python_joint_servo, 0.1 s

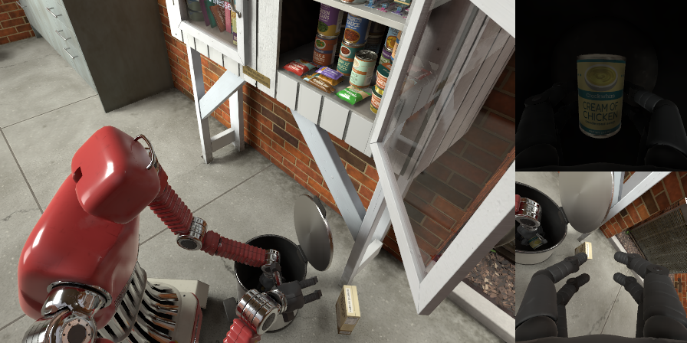R joints 62 20 -34 120 38 -81 45, 645 -14 631, 56 55 -62, 77 -8 63, 38, tips 18 -27 146, 18 27 146, -18 27 146, -18 -27 146. L joints 41 0 -4 55 1 -69 45, 558 217 128, 3 0 -100, -75 -66 -2, 58, tips 19 36 146, 18 -38 146, -18 -38 146, -18 37 146. Torso joints 78. Camera 524 -444 1522, -3 71 -71, 100 5 1
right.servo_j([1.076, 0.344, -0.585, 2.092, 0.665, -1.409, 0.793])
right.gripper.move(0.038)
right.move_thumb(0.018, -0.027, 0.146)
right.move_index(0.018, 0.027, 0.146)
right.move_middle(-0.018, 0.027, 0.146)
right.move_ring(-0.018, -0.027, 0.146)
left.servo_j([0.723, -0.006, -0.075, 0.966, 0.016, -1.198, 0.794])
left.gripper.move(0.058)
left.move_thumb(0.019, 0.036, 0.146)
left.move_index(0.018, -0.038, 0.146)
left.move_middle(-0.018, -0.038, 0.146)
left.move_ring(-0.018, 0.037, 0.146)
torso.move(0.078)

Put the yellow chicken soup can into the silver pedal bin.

right.servo_j([1.075, 0.344, -0.585, 2.092, 0.665, -1.408, 0.793])
left.servo_j([0.781, -0.011, -0.070, 0.780, 0.013, -1.063, 0.798])
left.gripper.move(0.043)
left.move_thumb(0.018, 0.004, 0.135)
left.move_index(0.018, 0.010, 0.127)
left.move_middle(-0.018, 0.010, 0.127)
left.move_ring(-0.018, -0.010, 0.127)
